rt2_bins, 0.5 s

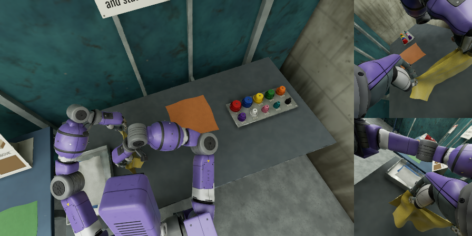R 436 30 168, 0 -1 -100, 0 100 -1, 0, tips 18 47 121, 23 60 125, 5 52 125, -10 43 55. L 607 31 174, 0 -1 -100, 1 100 -1, 0, tips 19 -45 121, 23 -59 124, 3 -46 123, -10 -43 56. Base. Camera 142 -174 989, 46 -8 -88, -30 -95 -8

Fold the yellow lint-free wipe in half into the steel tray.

0 128 128 128 128 128 128 255 128 128 128 128 128 128 128 128 128 128 128 128 128 128 128 128 128 128 255 128 128 128 128 128 128 128 128 128 128 128 128 97 189 128
